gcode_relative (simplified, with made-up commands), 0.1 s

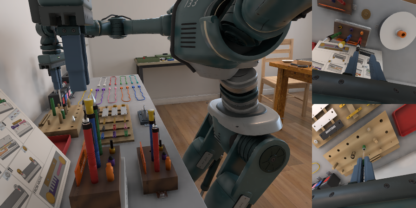R 559 -216 168, -1 -1 -100, 30 95 -1, 4. L 379 358 291, 1 -2 -100, 0 100 -2, 27. Base. Camera 320 699 354, -14 -94 -30, -99 16 -5

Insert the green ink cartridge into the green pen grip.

T1 G91 G1 X0.9 Y0.0 Z-3.0 A0.0 B0.0 C0.0 S0.3
